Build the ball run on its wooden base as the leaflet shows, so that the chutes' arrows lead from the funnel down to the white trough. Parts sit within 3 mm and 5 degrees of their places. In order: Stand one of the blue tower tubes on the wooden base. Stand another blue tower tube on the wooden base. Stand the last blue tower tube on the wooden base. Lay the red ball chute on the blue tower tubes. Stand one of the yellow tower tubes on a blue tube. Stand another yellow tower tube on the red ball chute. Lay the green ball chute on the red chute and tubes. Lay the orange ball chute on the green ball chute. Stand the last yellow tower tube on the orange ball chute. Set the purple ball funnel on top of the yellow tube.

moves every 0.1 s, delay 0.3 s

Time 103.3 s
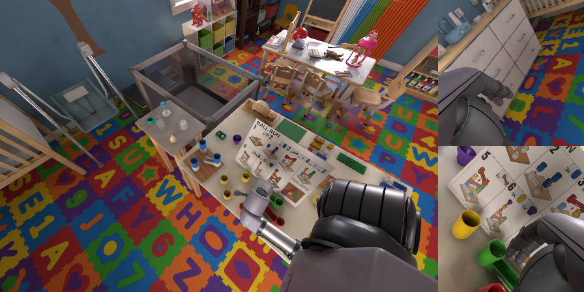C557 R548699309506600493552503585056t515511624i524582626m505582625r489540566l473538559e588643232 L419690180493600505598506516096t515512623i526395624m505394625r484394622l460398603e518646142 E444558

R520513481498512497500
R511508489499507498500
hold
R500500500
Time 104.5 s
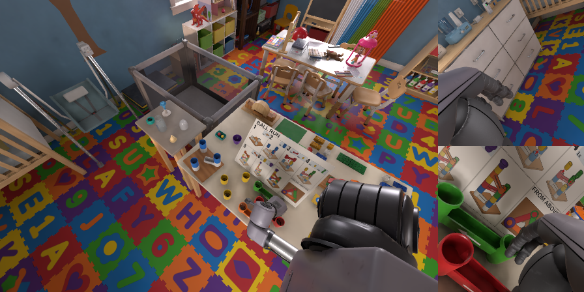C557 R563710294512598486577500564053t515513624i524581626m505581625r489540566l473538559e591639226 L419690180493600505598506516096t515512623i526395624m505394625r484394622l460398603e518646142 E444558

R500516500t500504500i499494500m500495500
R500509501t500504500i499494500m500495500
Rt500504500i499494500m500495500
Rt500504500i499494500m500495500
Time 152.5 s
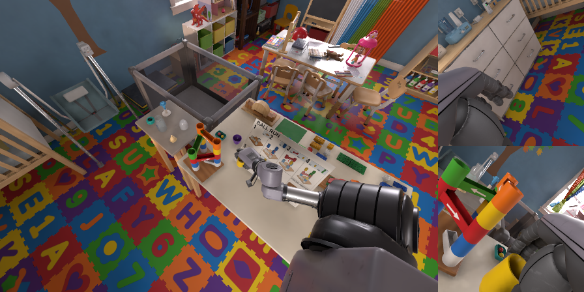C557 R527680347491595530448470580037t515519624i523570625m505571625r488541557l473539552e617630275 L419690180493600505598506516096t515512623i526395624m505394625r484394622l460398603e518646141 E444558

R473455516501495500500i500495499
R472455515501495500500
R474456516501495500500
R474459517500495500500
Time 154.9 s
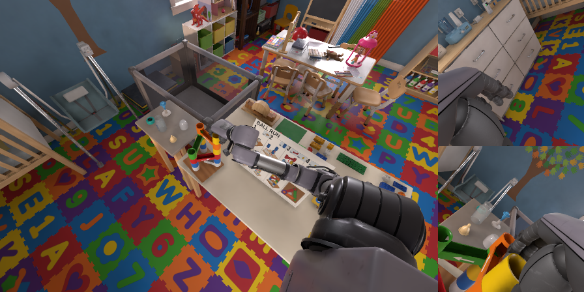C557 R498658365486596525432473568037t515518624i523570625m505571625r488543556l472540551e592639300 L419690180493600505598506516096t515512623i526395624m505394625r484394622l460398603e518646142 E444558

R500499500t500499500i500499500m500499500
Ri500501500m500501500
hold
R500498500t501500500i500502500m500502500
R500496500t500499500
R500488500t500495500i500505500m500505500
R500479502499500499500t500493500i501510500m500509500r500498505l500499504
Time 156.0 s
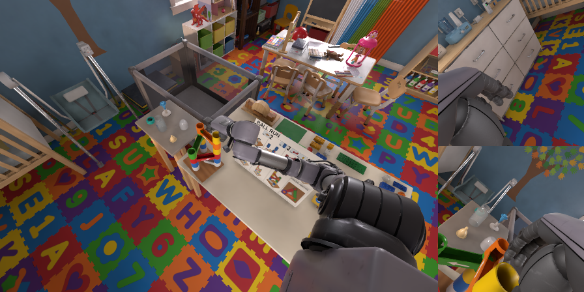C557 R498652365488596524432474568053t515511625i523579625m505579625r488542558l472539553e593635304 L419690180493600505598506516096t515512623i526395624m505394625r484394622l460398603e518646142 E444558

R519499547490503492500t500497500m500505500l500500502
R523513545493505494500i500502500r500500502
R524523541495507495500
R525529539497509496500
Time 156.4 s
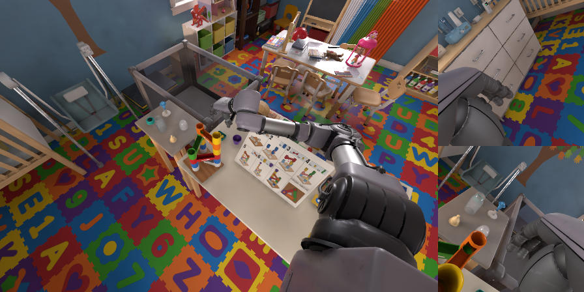C557 R505642381501599511429492570077t515500625i525592626m505592625r489540565l473538558e598611326 L419690180493600505598506516096t515512623i526395624m505394625r484394622l460398603e518646141 E444558

R524533538498510497500
R524534536499509497500
R523534534500510497500
R524536534500511497500
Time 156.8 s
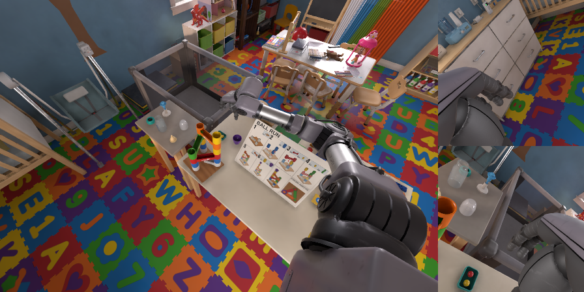C557 R516652399508600503438502578078t515501625i525593625m505593625r489540566l473538559e593612329 L419690180493600505598506516096t515512623i526395624m505394625r484394622l460398603e518646141 E444558

R523539531499512497500
R522542526499513497500
R517545515499516496500
R511544502499517496500
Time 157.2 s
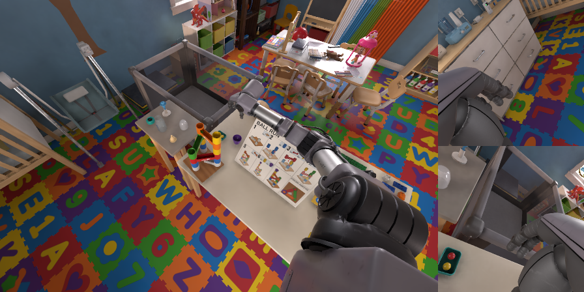C557 R527667414511599499450507587078t515501625i525593625m505593625r489540566l473538559e583620327 L419690180493600505598506516096t515512623i526395624m505394625r484394622l460398603e518646142 E444558

R502541485498518496500
R496537473498518497500
R493538470498516497500
R493539475499512497500
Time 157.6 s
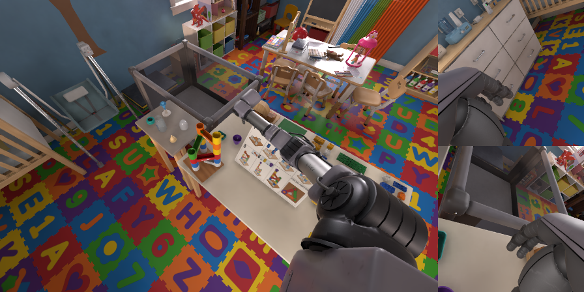C557 R533685418515599492472512595078t515501625i525593625m505593625r489540566l473538559e570627326 L419690180493600505598506516096t515512623i526395624m505394625r484394622l460398603e518646142 E444558

R495537484499508498500
R497531492
R499517498
hold
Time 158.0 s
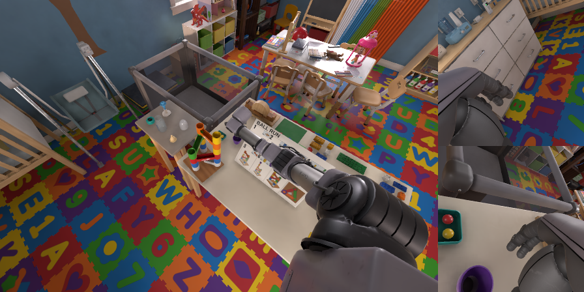C557 R531701407516598486494515599078t515501625i525593625m505593625r489540566l473538559e563635318 L419690180493600505598506516096t515512623i526395624m505394625r484394622l460398603e518646142 E444558

hold
hold
R500510500t500501500i500499500m500498500
R500520500t500504500i500495500m500495500
R499524499
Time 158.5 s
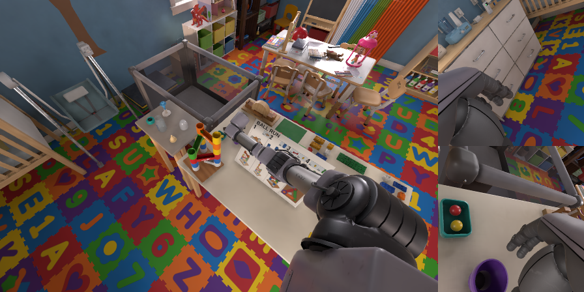C557 R531707406516598485495516599078t515501625i525593625m505593625r489540566l473538559e558637316 L419690180493600505598506516096t515512623i526395624m505394625r484394622l460398603e518646142 E444558

R500521499t500504500i500495500m500495500
R501517500t500504500i500495500m500495500
R500514500t500504500i500495500m500495500
R499508500t500504500i500495500m500495500
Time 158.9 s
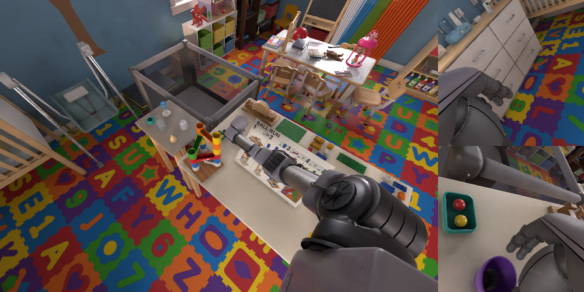C557 R530714405516598485495516599071t515503625i524589625m505589625r489540566l473538559e553637317 L419690180493600505598506516096t515512623i526395624m505394625r484394622l460398603e518646142 E444558

Rt500504500i500495500m500495500
Rt500504500i500495500m500495500
Rt500504500i500495500m500495500
Rt500504500i500495500m500495500
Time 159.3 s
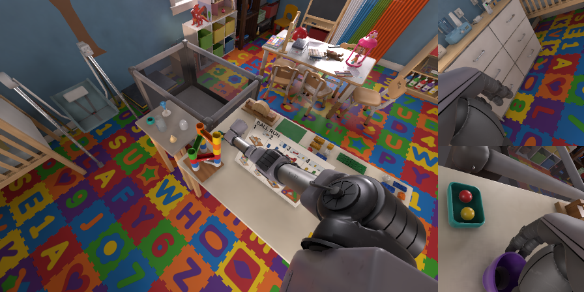C557 R530720405516598485495516599061t515508625i524584625m505584625r489540566l473538559e548635318 L419690180493600505598506516096t515512623i526395624m505394625r484394622l460398603e518646142 E444558

Rt500504500i500495500m500495500
Rt500499500i500495500m500500499
Rt500502500i500499500m500499500
R500497500t500509499i500498499m500496499r500500498l500500499
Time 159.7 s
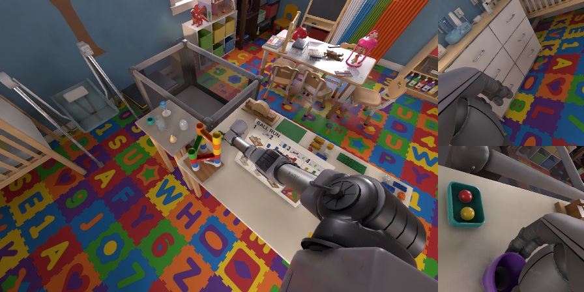C557 R531720405516598485495516599052t515511625i523578625m505578626r489540566l473538559e548635318 L419690180493600505598506516096t515512623i526395624m505394625r484394622l460398603e518646142 E444558

R500484501t501515498i500496499m500493498r500500497l500500497
R501470501t501516498i500494499m500493498
R501456500t501515498i499492499m500491498r500500497
R499449497500499500500r500500497l500500498
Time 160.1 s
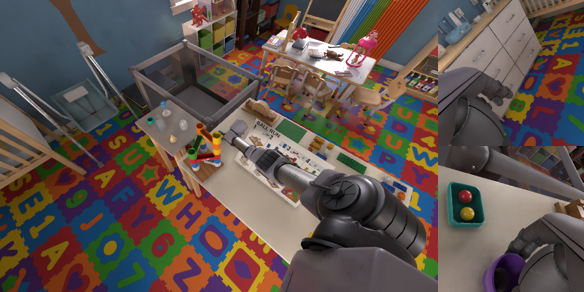C557 R530719405516598485495515599050t515511625i523576625m505577625r489540566l473538559e548635318 L419690180493600505598506516096t515512623i526395624m505394625r484394622l460398603e518646142 E444558

R495445494500496501500l500500498
R492445491500494501500r500500497l500500498
R489446486499491501500t501515498l500501498
R486449482499487501500
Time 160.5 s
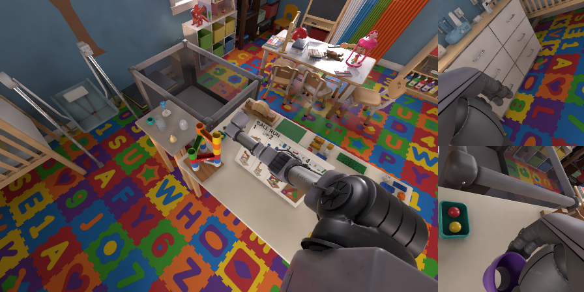C557 R530702405516598486495515599048t515513624i523575625m505576625r489540562l473538556e562637316 L419690180493600505598506516096t515512623i526395624m505394625r484394622l460398603e518646141 E444558

R484451479500485501500r500501497l500501498
R482453477500484501500
R480452475499482501500
R480452475499482500500r500501499l500501499
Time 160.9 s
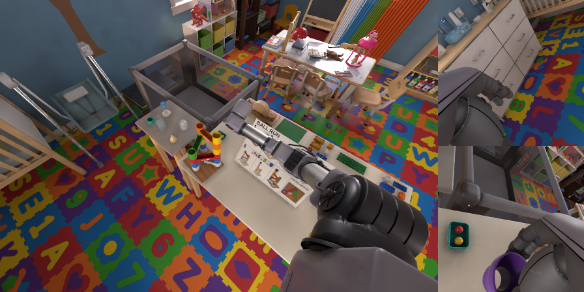C557 R526679400517598489481514597048t515513624i523575625m505576625r489540559l473538553e575633318 L419690180493600505598506516096t515512623i526395624m505394625r484394622l460398603e518646141 E444558

R481452476499482500500
R481453476499482500500
R480453476499483500500
R480453476499483500500
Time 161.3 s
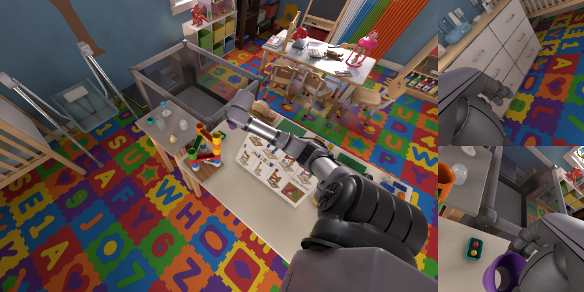C557 R518659389519598494457513589048t515513624i523575625m505576625r488541556l473539552e584626322 L419690180493600505598506516096t515512623i526395624m505394625r484394622l460398603e518646141 E444558

R479452475499482500500
R480453475500482499500
R479463475500482499500
R479475475499481499500
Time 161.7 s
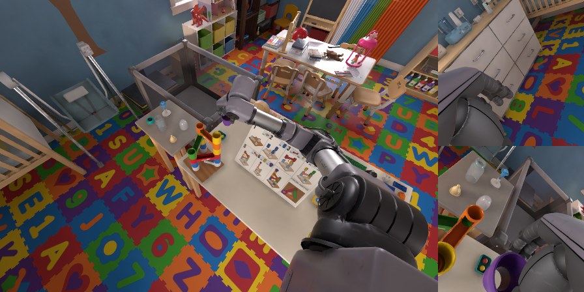C557 R511641380520598498439514578048t515513624i523575625m505576625r488542556l472540552e585619328 L419690180493600505598506516096t515512623i526395624m505394625r484394622l460398603e518646142 E444558

R483504480499485499500
R488529486499490499500
R494538492499495499500
R498533497
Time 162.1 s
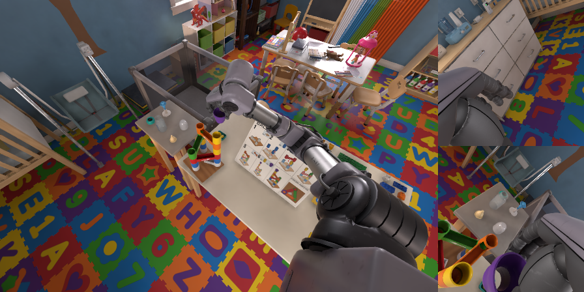C557 R502624369521598504420514558048t515513624i523575625m505576625r488542556l472540552e573621330 L419690180493600505598506516096t515512623i526395624m505394625r484394622l460398603e518646142 E444558

R500519500
hold
hold
hold
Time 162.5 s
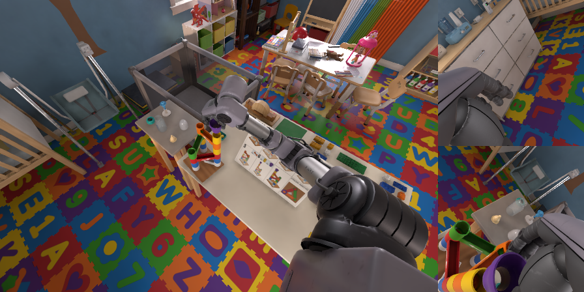C557 R498636364522597506413516547048t515513624i523575625m505576625r488542556l472540552e570630323 L419690180493600505598506516096t515512623i526395624m505394625r484394622l460398603e518646142 E444558

R501505502498500501500
R501511503497500501500
R501513502497500501500
R500512500
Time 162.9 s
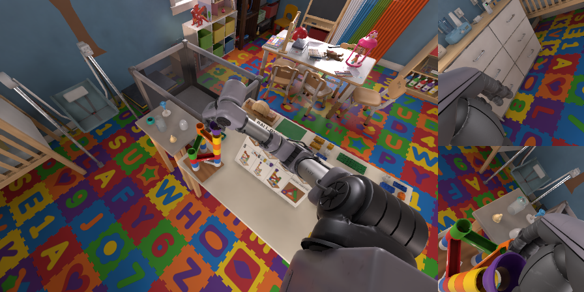C557 R498638364522597506413516547048t515513624i523575625m505576625r488542556l472540552e570631322 L419690180493600505598506516096t515512623i526395624m505394625r484394622l460398603e518646142 E444558

R500511500
R500509500
R500505500
hold
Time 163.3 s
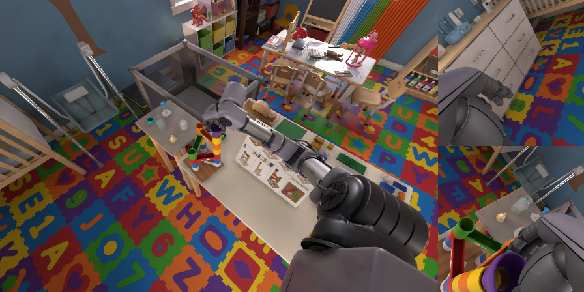C557 R498642365520598502413517547048t515513624i523575625m505576625r488542556l472540552e574630321 L419690180493600505598506516096t515512623i526395624m505394625r484394622l460398603e518646141 E444558

hold
hold
Rt500508499i500496499m500496499
Rt499500500i500499500m500499500
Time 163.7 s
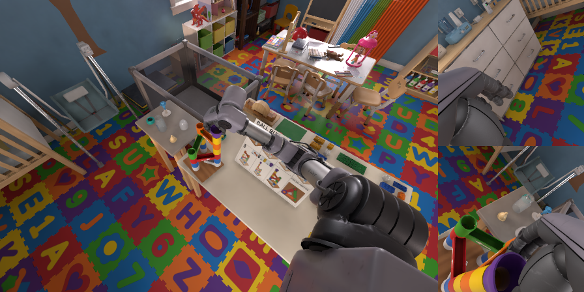C557 R498645365520598502413517547048t515513624i523575625m505576625r488542556l472540552e574631320 L419690180493600505598506516096t515512623i526395624m505394625r484394622l460398603e518646142 E444558

Rt500499500i500501500m500501500
hold
Rt501500500i500502500m500501500
Rt500499500m500501500
Rt500496500i501505500m500506500
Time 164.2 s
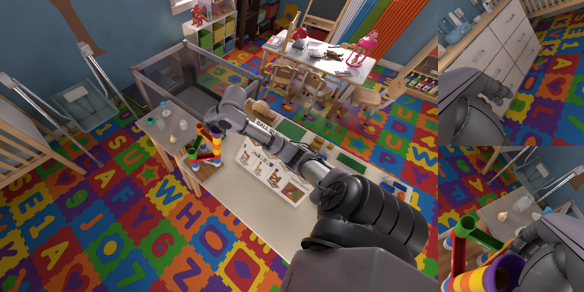C557 R498645365520598502413517547051t515511624i523576625m505577625r488542556l472540552e574631320 L419690180493600505598506516096t515512623i526395624m505394625r484394622l460398603e518646142 E444558

Rt500492500i501510500m500510500r500499505l500499504
Rt500491500i501513500m500512500r500498506
Rt500491500i501512500m500510500r500498506l500499505
Rt500496500r500499505l500499504
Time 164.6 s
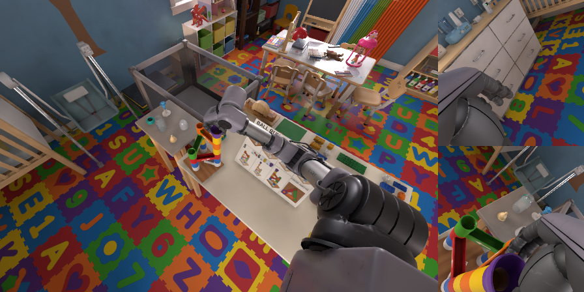C557 R498645365520598502413517547057t515509624i523579625m505581625r488542556l472540552e574631320 L419690180493600505598506516096t515512623i526395624m505394625r484394622l460398603e518646142 E444558

Rt500499500m500503500r500500504l500499504
hold
hold
R500495500
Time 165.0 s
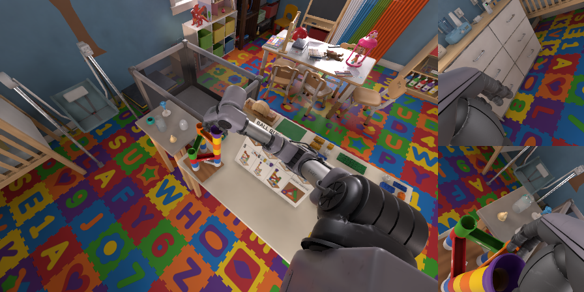C557 R498645365520598502413517547078t515499624i525593625m505592625r489540564l473538558e574631320 L419690180493600505598506516096t515512623i526395624m505394625r484394622l460398603e518646142 E444558

R500487500
R502477505
R507470513
R513470523
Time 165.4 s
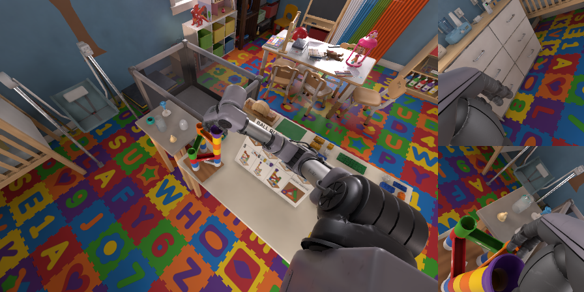C557 R498644365520598502413517547078t515500624i525593625m505593625r489540566l473538559e574631321 L419690180493600505598506516096t515512623i526395624m505394625r484394622l460398603e518646142 E444558

R517472531
R520473535500500500500
R520474536
R520475535
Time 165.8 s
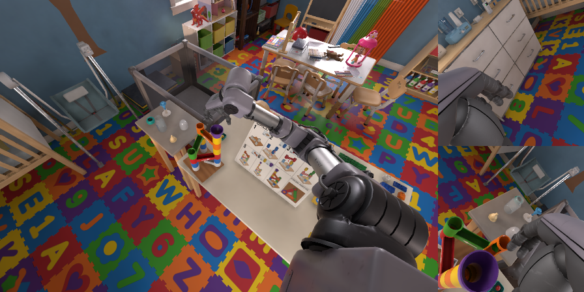C557 R501633370520598503413517546078t515500624i525593625m505593625r489540566l473538559e579620329 L419690180493600505598506516096t515512623i526395624m505394625r484394622l460398603e518646141 E444558

R518477532
R516480528
R513485523
R509491515
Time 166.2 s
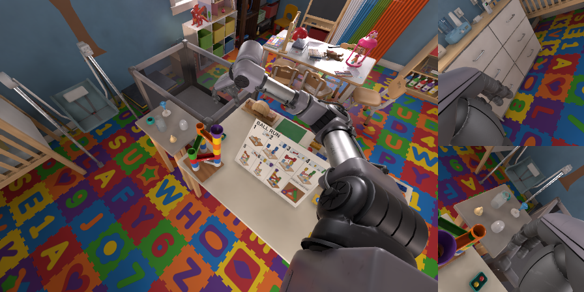C557 R510622385520598502413517546078t515500624i525593625m505593625r489540566l473538559e588601337 L419690180493600505598506516096t515512623i526395624m505394625r484394622l460398603e518646141 E444558

R504496507
hold
hold
hold
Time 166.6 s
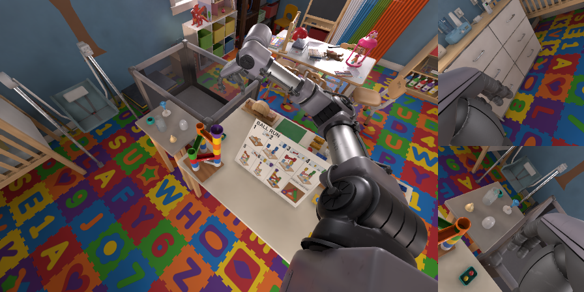C557 R516615395520598502413517546078t515500624i525593625m505593625r489540566l473538559e588595339 L419690180493600505598506516096t515512623i526395624m505394625r484394622l460398603e518646141 E444558

hold
hold
hold
hold
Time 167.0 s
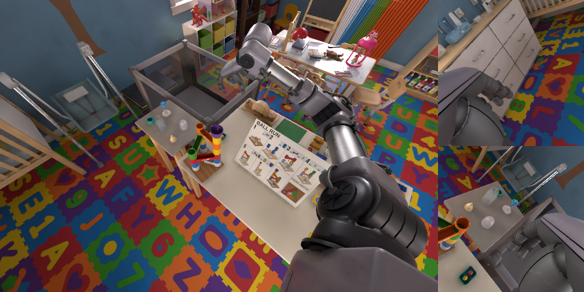C557 R516615395520598503413517546078t515500624i525593625m505593625r489540566l473538559e588595339 L419690180493600505598506516096t515512623i526395624m505394625r484394622l460398603e518646142 E444558

hold
hold
hold
hold
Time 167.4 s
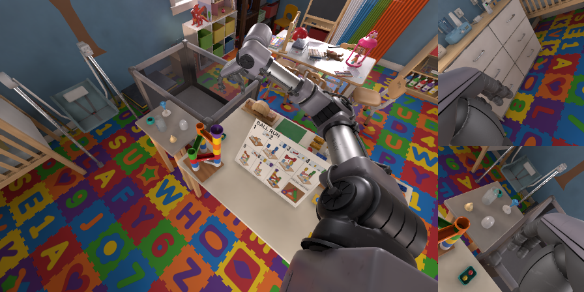C557 R516615395520598503413517546078t515500624i525593625m505593625r489540566l473538559e588595339 L419690180493600505598506516096t515512623i526395624m505394625r484394622l460398603e518646142 E444558

done
